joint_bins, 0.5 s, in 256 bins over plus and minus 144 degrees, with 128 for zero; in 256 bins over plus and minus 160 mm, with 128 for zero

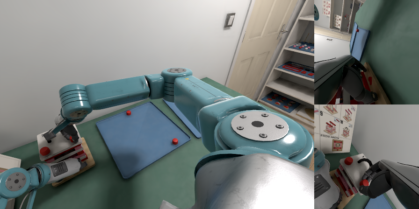R joints 80 50 -77 109 46 -76 66, 556 -224 143, 1 1 -100, 100 -9 0, 18, tips 16 32 124, 23 63 124, 6 66 125. L joints 71 -6 -84 51 91 -38 -82, 540 -167 23, 46 -22 -86, 40 92 -2, 46, tips 10 -5 123, 13 -89 125, 6 -43 73. Torso joints 290. Base. Head -59 37. Camera 118 -74 559, 41 -68 -60, -86 -52 0

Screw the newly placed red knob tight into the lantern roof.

128 128 128 128 127 127 129 8 128 124 129 128 129 128 128 130 128 128 128 128 128 128 128 128 121 128 128 128 128 128 128 128 128 128 128 128 128 128 128 128
